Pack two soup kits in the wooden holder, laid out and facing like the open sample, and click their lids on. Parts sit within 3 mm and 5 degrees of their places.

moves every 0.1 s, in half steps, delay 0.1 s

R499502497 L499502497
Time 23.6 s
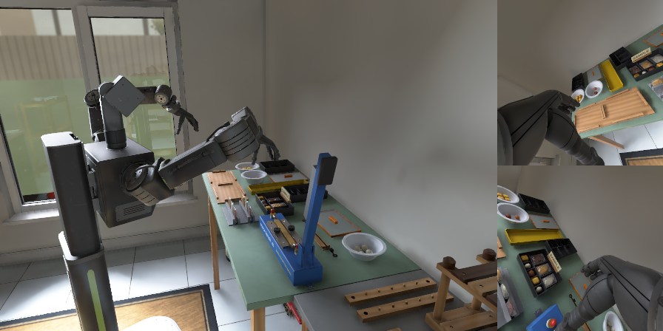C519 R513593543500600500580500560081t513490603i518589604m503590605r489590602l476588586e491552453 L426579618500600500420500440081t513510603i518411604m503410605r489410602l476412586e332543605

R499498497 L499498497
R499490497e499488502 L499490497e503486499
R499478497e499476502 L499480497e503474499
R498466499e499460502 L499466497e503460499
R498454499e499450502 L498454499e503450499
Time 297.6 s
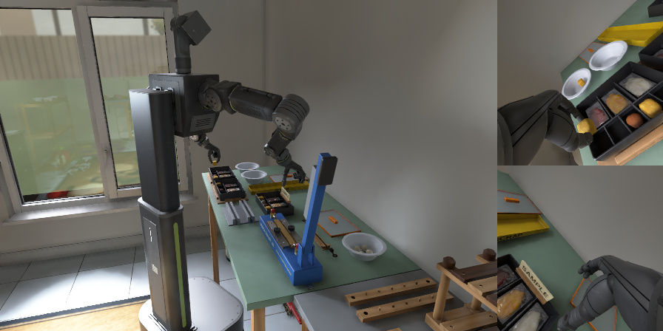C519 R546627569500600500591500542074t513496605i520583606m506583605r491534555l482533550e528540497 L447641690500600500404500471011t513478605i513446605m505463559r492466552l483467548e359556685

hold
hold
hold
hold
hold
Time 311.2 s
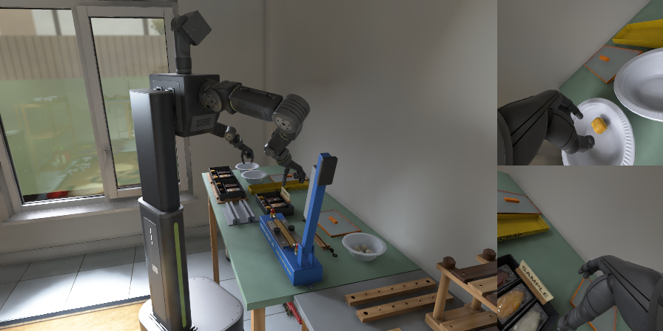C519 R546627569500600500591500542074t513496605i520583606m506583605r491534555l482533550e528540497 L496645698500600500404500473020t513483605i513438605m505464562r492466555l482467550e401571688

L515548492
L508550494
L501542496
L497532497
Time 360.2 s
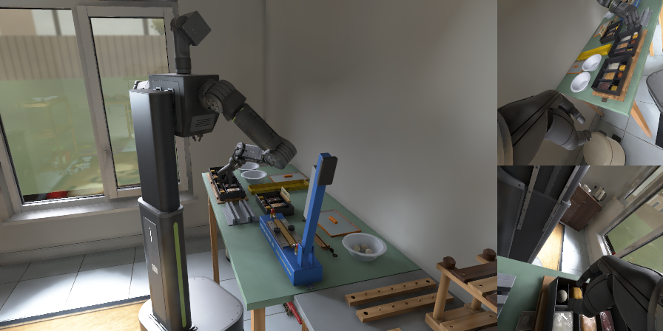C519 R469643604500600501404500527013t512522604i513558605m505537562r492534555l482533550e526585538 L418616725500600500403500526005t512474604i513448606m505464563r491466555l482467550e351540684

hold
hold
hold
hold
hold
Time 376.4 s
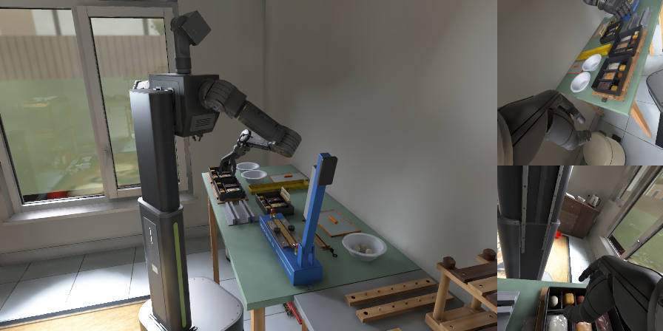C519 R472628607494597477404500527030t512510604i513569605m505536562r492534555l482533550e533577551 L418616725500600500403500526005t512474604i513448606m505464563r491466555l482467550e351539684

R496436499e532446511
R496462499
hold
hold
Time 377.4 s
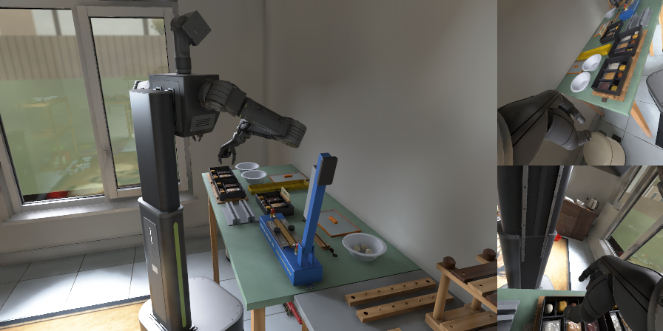C519 R472615607493597477404500527030t512510604i513569605m505536562r492534555l482533550e537569553 L418616725500600500403500526005t512474604i513448606m505464563r491466555l482467550e351539684

R472474503513494530500e509486478
R466460508520496542500e509484472
R463446515527500551500e510484463
R465432524535506560500e510484457
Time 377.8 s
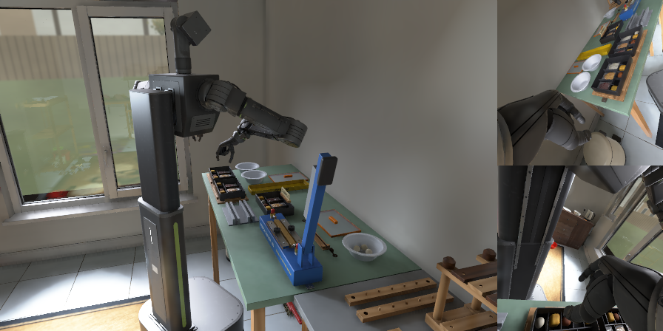C519 R468611607480596482404485524030t512510604i513569605m505536562r492534555l482533550e538568552 L418616725500600500403500526005t512474604i513448606m505464563r491466555l482467550e351539684

R471418537542516563500e509482453
R486406554548530564500e509480446
R508402572554546560500e506480443
R536404588554562552500e506478439
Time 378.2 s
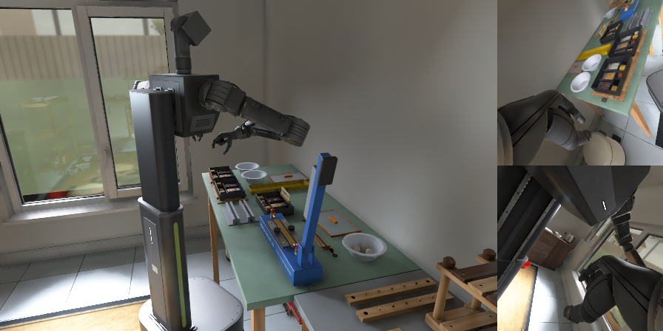C519 R463598613449586504417449522030t512510604i513569605m505536562r492534555l482533550e540566546 L418616725500600500403500526005t512474604i513448606m505464563r491466555l482467550e351539684

R569416597551578538500e503478435
R604436600540590524500e501478433
R636464592527598507500e499476432
R659498574509602491500e497474432
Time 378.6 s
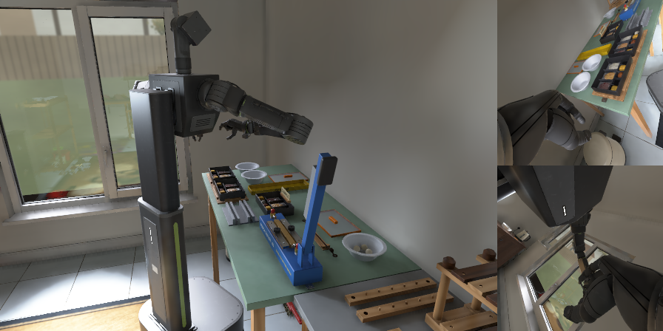C519 R472583629440564547442424530030t512510604i513569605m505536562r492534555l482533550e541562537 L418616725500600500403500526005t512474604i513448606m505464563r491466555l482467550e351539684

R668532545489598477500e495472433
R665564511469586466500e494468435
R648588473451570463500e493466439
R623600440437550462500e493464445
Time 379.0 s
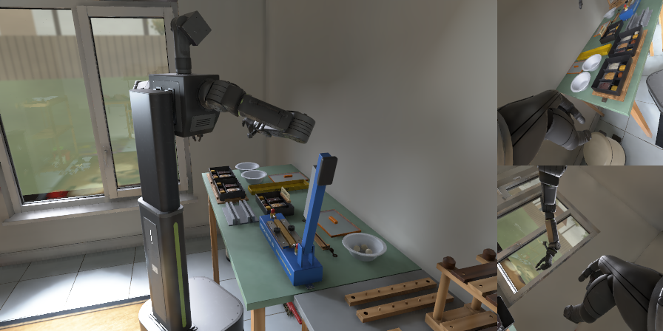C519 R499585639478568570460428557030t512510604i513569605m505536562r492534555l482533550e540558527 L418616725500600500403500526005t512474604i513448606m505464563r491466555l482467550e351539684

R594604413429530466500e494462449
R563598394427512473500e494462454
R535582383429496480500e495460458
R510564381434484491500e494464466
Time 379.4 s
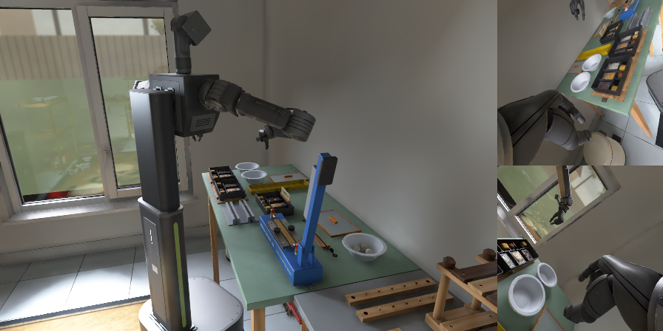C519 R519601627506590544465461585030t512510604i513569605m505536562r492534555l482533550e538554518 L418616725500600500403500526005t512474604i513448606m505464563r491466555l482467550e351539684

R491546387444476498500e494466468
R478530400454470506500e494474475
R473518415463470509500
R472508432472474509500
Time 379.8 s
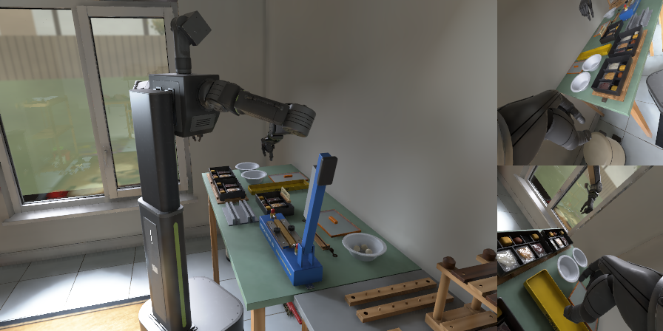C519 R521610608507599514455491589030t512510604i513569605m505536562r492534555l482533550e537548512 L418616725500600500403500526005t512474604i513448606m505464563r491466555l482467550e351539684

R476504452480480508500
R481502468487486506500
hold
hold
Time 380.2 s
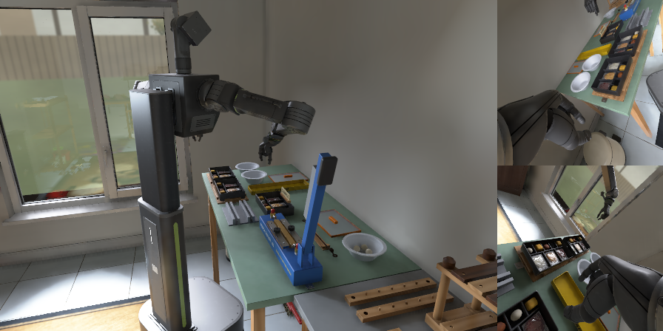C519 R517611598501600501444499583030t512510604i513569605m505536562r492534555l482533550e536546509 L418616725500600500403500526005t512474604i513448606m505464563r491466555l482467550e351540684

hold
hold
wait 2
R504504493500506500500t500506500i500495500
R514506484500512500500
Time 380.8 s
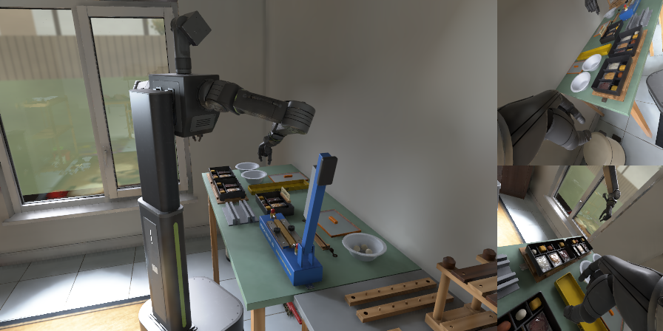C519 R517611597500600500443500582030t512510604i513569605m505536562r492534555l482533550e536546509 L418616725500600500403500526005t512474604i513448606m505464563r491466555l482467550e351540684

R532512468500522500500i500495500
R546516456498532499500t500501500i500499500
R563520443498540499500t500502500i500498500m500500499r500500499
R572520435498546499500t500501500m499500500r500501500
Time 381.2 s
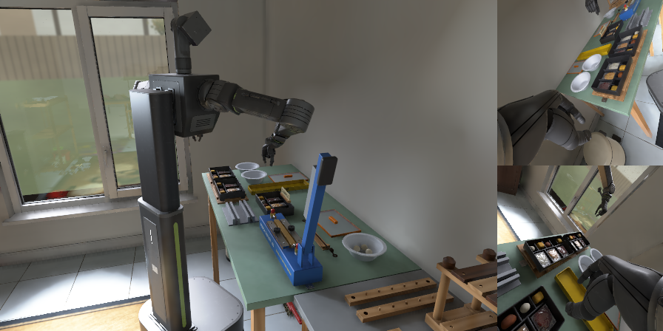C519 R522613593500600500451499587022t513516604i513564605m505536562r492534555l482533550e534543505 L418616725500600500403500526005t512474604i513448606m505464563r491466555l482467550e351540684

R578522431500548500500t500502500i500497500m500500499r500500499
R580522430501550498500t500502500m500500499r500500499l500500499
R580524430499550497500i500499500m500500501r500500501l501500500
R580524430499550497500t500503500i500498500m500500499r500500499
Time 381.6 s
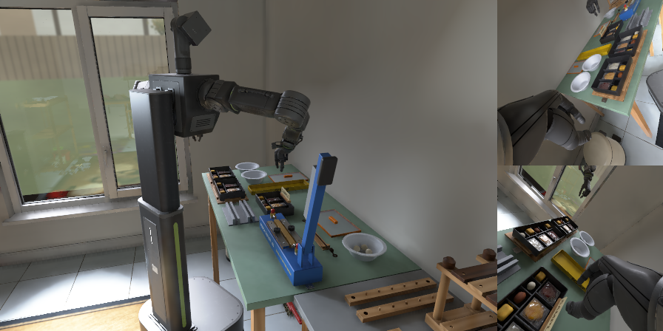C519 R534616583499600500475499597019t513517604i513561605m505536561r492534555l482533549e528536497 L418616725500600500403500526005t512474604i513448606m505464563r491466555l482467550e351540684

R578524431498552499500t500499500i499500500m500500501r500500501l500500501
R576524430498552499500t500499500
R571522431498552499500
R569522432499550497500
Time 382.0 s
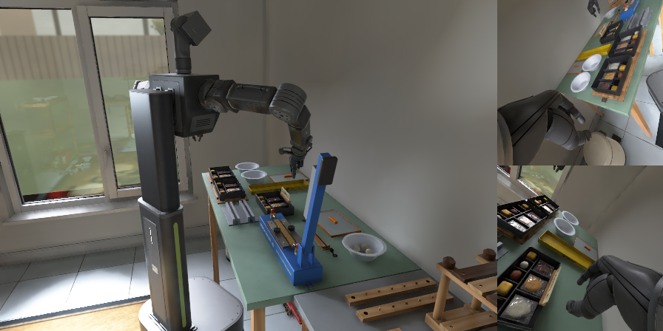C519 R548620571499600500503500600018t513518604i512561605m505536562r492534555l482533550e525531492 L418616725500600500403500526005t512474604i513448606m505464563r491466555l482467550e351540684

R564522433501550498500
R560522434501550498500
R556524434500550500500
R551524435498550499500
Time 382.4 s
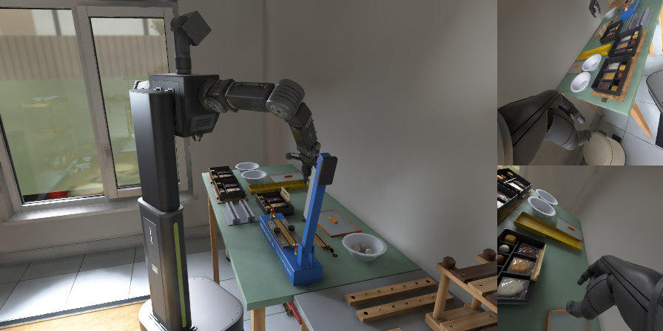C519 R560623560499600501531499595019t512517604i512561605m505536562r492534555l482533550e523528491 L418616725500600500403500526005t512474604i513448606m505464563r491466555l482467550e351540684

R546524437498550499500
R542524438498550499500
R538524437498552499500e500524500 Le513508506
R537526434496552499500
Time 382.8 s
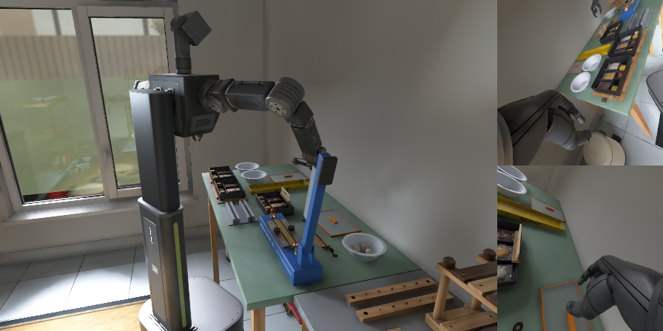C519 R569627549499600501555500583019t512517604i512561605m505536562r492534555l482533550e522527491 L418616725500600500403500526005t512474604i513448606m505464563r491466555l482467550e351540684

R537524434497554497500
R535524434497554497500
R533524433499552497500
R533524433499552497500
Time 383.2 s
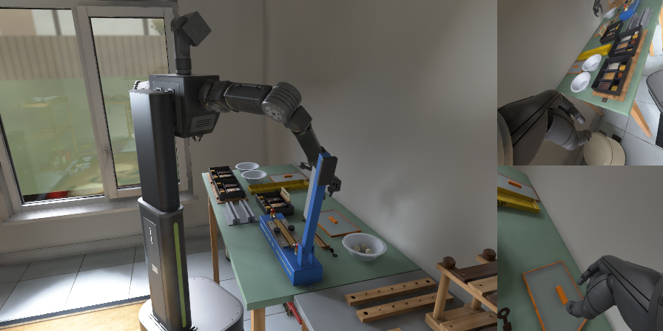C519 R577630537499600500577501564019t512517604i512561605m505536562r492534555l482533550e519531488 L418616725500600500403500526005t512474604i513448606m505464563r491466555l482467550e351540684

R533524433499552497500
R532524430499552497500
R527524431499552497500e526516523
R525522430499550497500e533510528
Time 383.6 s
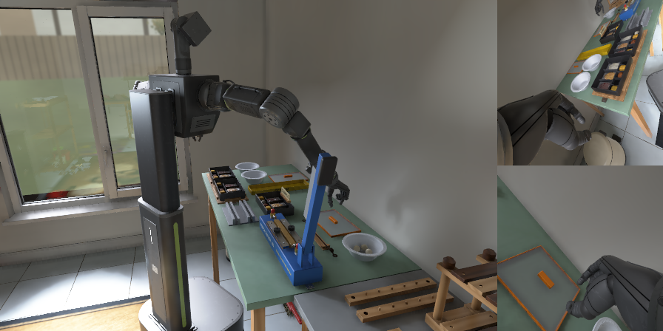C519 R583634526499600500592501539019t512517604i512561605m505536562r492534555l482533550e518535486 L418616725500600500403500526005t512474604i513448606m505464563r491466555l482467550e351540684

R523522432499550497500e540506532
R521524431498552499500e540508537
R518524432500552500500e542514537
R518524432500552500500
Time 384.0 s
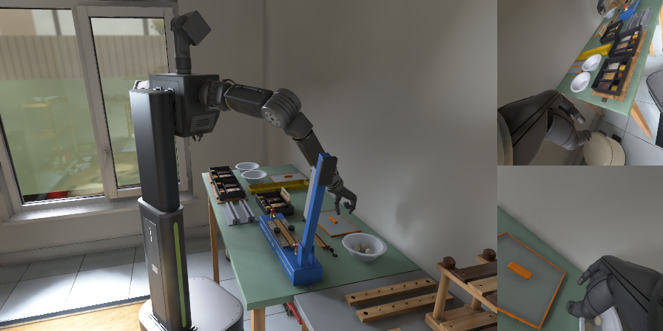C519 R588637515500600500599500512019t512517604i512561605m505536562r492534555l482533550e520535488 L418616725500600500403500526005t512474604i513448606m505464563r491466555l482467550e351539684

R516524432500552500500
R513524430498550499500
R511524430498550499500
R510522432498550499500
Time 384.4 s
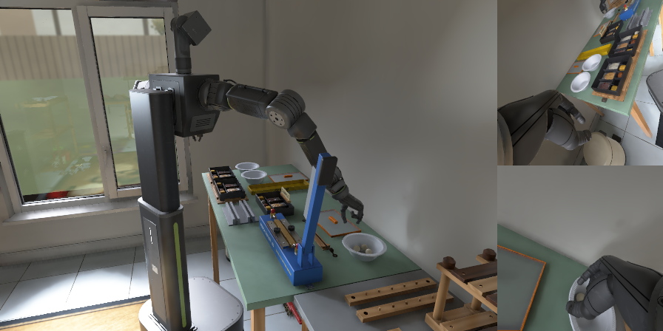C519 R592641504499600500599501484019t512517604i512561605m505536562r492534555l482533550e523536491 L418616725500600500403500526005t512474604i513448606m505464563r491466555l482467550e351539684

R506522437498546499500
R506518445498542499500
R499514458498532499500
R497510470500524500500
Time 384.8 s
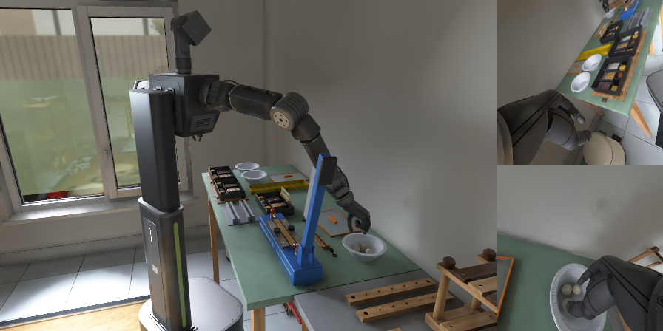C519 R594644494499600500591500459019t512517604i512561605m505536562r492534555l482533550e527538495 L418616725500600500403500526005t512474604i513448606m505464563r491466555l482467550e351539684

R494506481
hold
hold
hold
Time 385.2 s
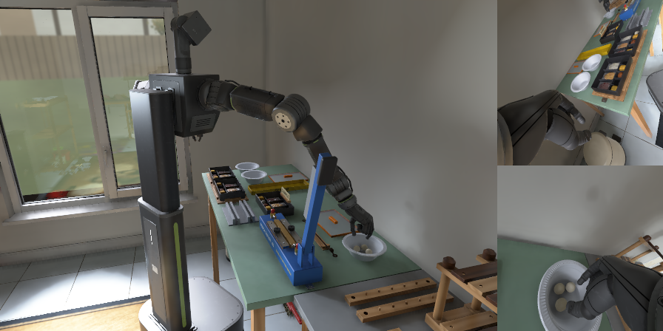C519 R595646490500600500586500449019t512517604i512561605m505536562r492534555l482533550e528540497 L418616725500600500403500526005t512474604i513448606m505464563r491466555l482467550e351539684

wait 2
Re509516518
hold
Re504522512
hold
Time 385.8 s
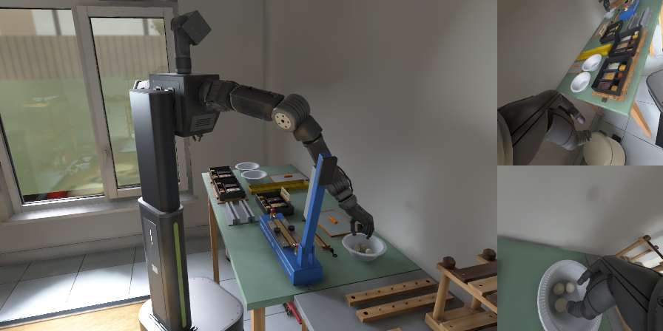C519 R595645490499600500586501449019t512517604i512561605m505536562r492534555l482533550e528540497 L418616725500600500403500526005t512474604i513448606m505464563r491466555l482467550e351539684

Re503522509
hold
Re502524507
hold
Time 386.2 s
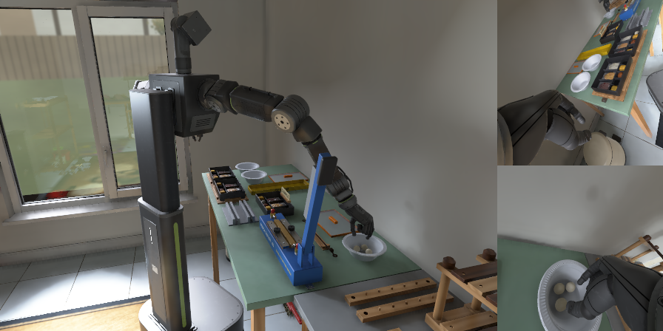C519 R595646490499600500586501449019t512517604i512561605m505536562r492534555l482533550e528540496 L418616725500600500403500526005t512474604i513448606m505464563r491466555l482467550e351539684

Re500522506
R490498499e496526501
R488498498498502499500e494524500
Re492528497
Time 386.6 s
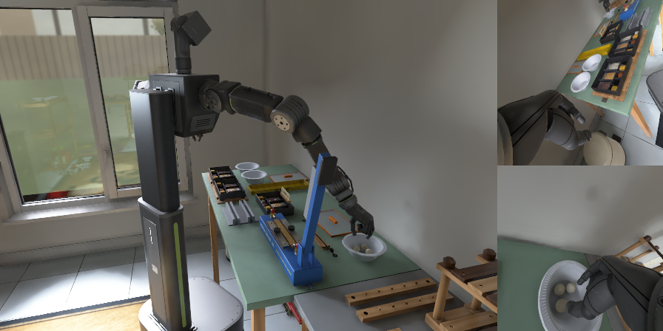C519 R595645490499600500586501450019t512517604i512561605m505536562r492534555l482533550e527541496 L418616725500600500403500526005t512474604i513448606m505464563r491466555l482467550e351539684

hold
R488496498e491528495
Re486530491
R488494498e481534487
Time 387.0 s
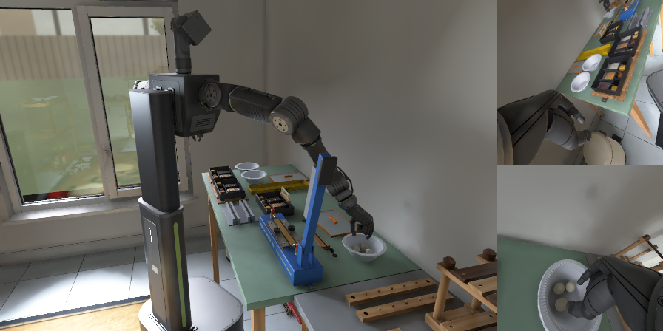C519 R595646490499600500586501449019t512517604i512561605m505536562r492534555l482533550e526541495 L418616725500600500403500526005t512474604i513448606m505464563r491466555l482467550e351539684

Re474538483
R487492496e458554473
R487494496501500498500e441574468
Re446572473
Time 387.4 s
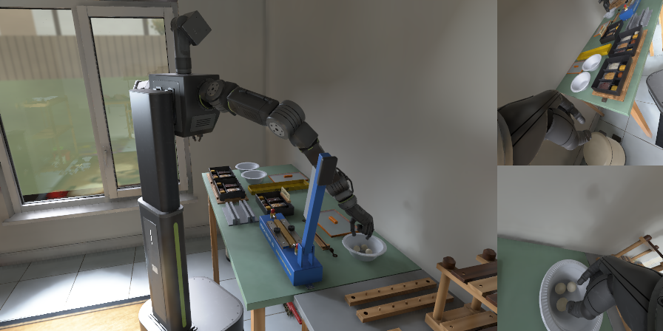C519 R595646491499600499586501449019t512517604i512561605m505536562r492534555l482533550e524544493 L418616725500600500403500526005t512474604i513448606m505464563r491466555l482467550e351539684

hold
hold
hold
hold
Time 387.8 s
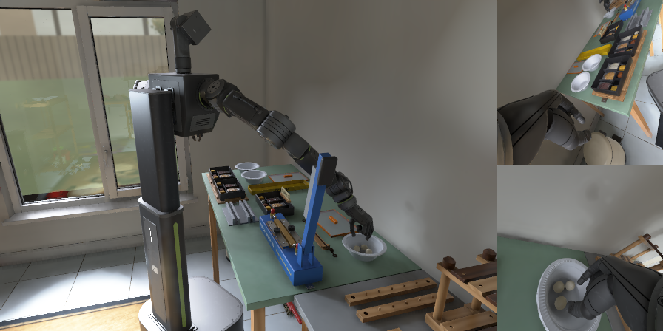C519 R594646490499600500586501449019t512517604i512561605m505536562r492534555l482533550e516551488 L418616725500600500403500526005t512474604i513448606m505464563r491466555l482467550e351539684

hold
hold
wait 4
R490490499
hold
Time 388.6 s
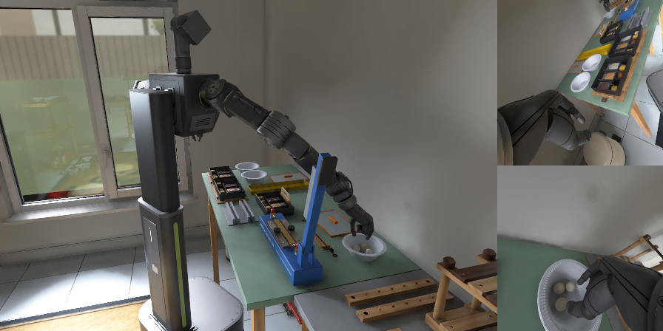C519 R595646490499600500586500449019t512517604i512561605m505536562r492534555l482533550e516551488 L418616725500600500403500526005t512474604i513448606m505464563r491466555l482467550e351539684

hold
hold
hold
R494502500
R501510503
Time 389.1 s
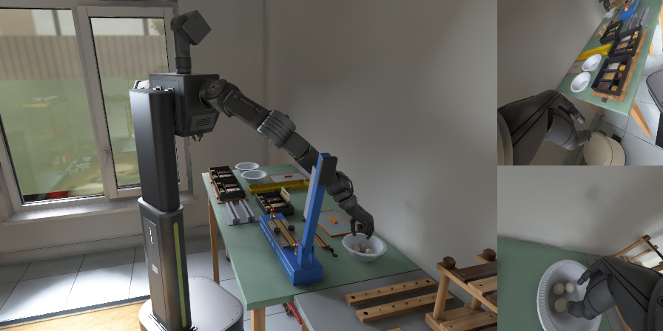C519 R595645490499600500586500449019t512517604i512561605m505536562r492534555l482533550e516551488 L418616725500600500403500526005t512474604i513448606m505464563r491466555l482467550e351539684

R513524506
R518534510501500498500
R515544511
R506546508
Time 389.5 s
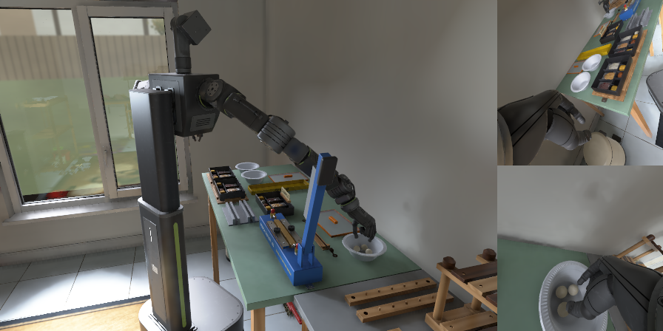C519 R598649490499600500586501449019t512517604i512561605m505536562r492534555l482533550e516557491 L418616725500600500403500526005t512474604i513448606m505464563r491466555l482467550e351539684

R496540505
R492528504
R489516501
R489506501
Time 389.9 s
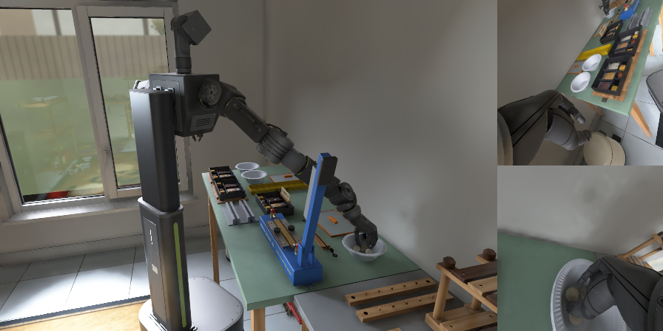C519 R600656492500600500586500449019t512517604i512561605m505536562r492534555l482533550e516566496 L418616725500600500403500526005t512474604i513448606m505464563r491466555l482467550e351539684

hold
hold
hold
Rt500506500i500494500
Rt500511500i501489500
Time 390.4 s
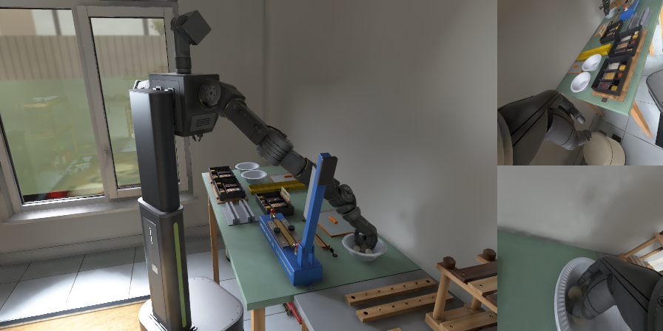C519 R600657492500600500586500449019t512517604i512561605m505536562r492534555l482533550e516568497 L418616725500600500403500526005t512474604i513448606m505464563r491466555l482467550e351539684

Rt500503500i501497500m500500499r500500499l500500499
Rt500501500i500498500m500501500r499500500l501500500
Rt500502499i500496499
Rm500500499r500500499l500500499
